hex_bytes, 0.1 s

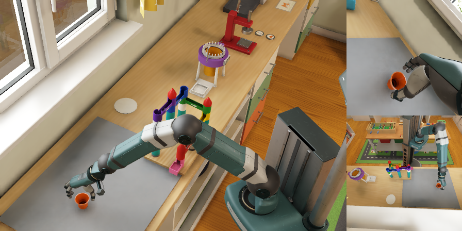R -286 1493 1064, 0 100 0, -99 0 16, 72, tips 15 3 124, 21 91 126, 4 91 125. Base. Camera 1573, 3 70 72, 100 -5 0

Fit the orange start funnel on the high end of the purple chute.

8047FF88080080080056480080D8008008008008007F2800800800800
